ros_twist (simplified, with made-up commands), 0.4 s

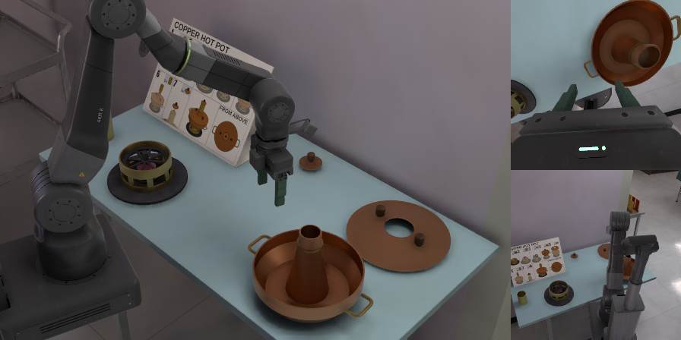R 486 -123 239, 0 0 -100, 0 -100 0, 72. Base. Camera -101 -1224 1262, 35 71 -61, 89 -45 0

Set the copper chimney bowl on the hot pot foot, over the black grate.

twist: {linear: {x: 0.071, y: -0.210, z: -0.021}, angular: {x: 0.01, y: 0.00, z: 0.01}}
gripper: {position: 0.072}
cmd_vel: {linear: {x: 0.000, y: 0.000}, angular: {z: 0.000}}
